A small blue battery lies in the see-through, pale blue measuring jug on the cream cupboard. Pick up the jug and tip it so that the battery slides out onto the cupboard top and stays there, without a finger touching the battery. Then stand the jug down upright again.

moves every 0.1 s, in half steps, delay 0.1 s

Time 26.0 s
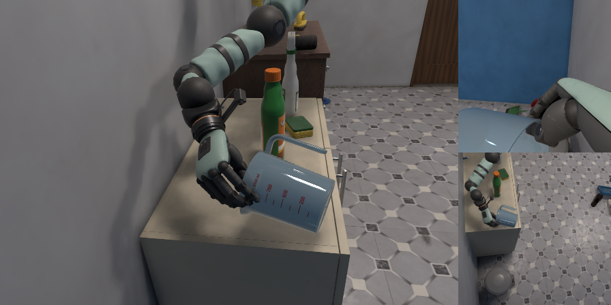C530 R503587365557578472471487405000t515540624i521552625m505551624r489548621l472549610e521532462

R497466456514486531500
R501466458514486531500
R501468462514488531500
R499468462514488532500
R502472466512488533500
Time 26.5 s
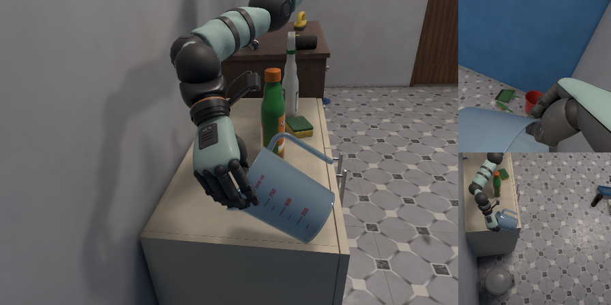C530 R502579353534594491487495401000t515540624i521552625m505551624r489547621l472549610e522521450

R504474465510488533500
R504478469510490533500
R507482473508490535500t505528486i498479489
R510488481506488535500
R515496488504488534500
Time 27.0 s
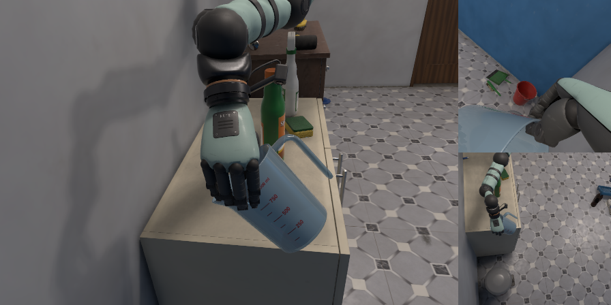C530 R502572345503600503498503400000t516540624i521552625m505551624r489547621l472549610e531520442

R518502498502488534500
R523508507502488534500
R525512521502488530500
R526514531500488528500
R525516541500488528500
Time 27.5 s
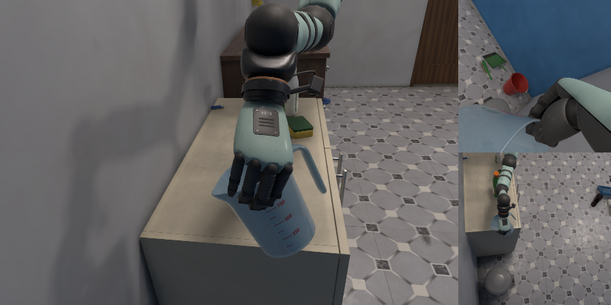C530 R506573345472596504508506401000t515540624i521552625m505551624r489547621l472549610e546535445

R528518549499488526500
R525518555499488526500
R522518562501488526500
R520520566503488526500
R517524568505490526500
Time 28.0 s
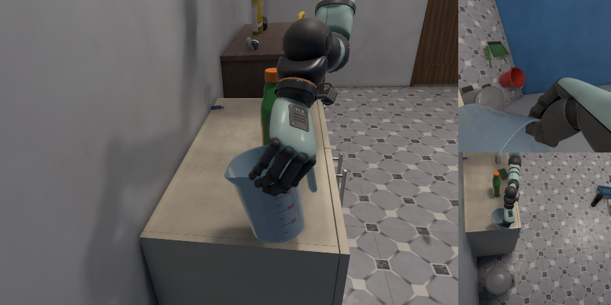C530 R512577359449586498518508402000t515540624i521552625m505550624r489547621l472549610e561552459

R511522555507492521500
R504516536506496515500
R500508514503498508500
hold
Rt504528486r500499500
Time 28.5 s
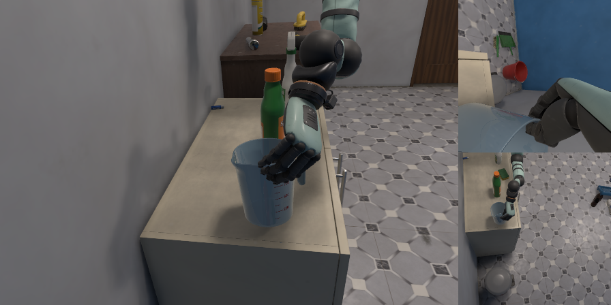C530 R515582372436577497523515404000t515540624i521552625m505550624r489547620l472549610e568559470

hold
R500500500502500502500
R499504504504496503500
R499510510507494505500
R498518518509492507500
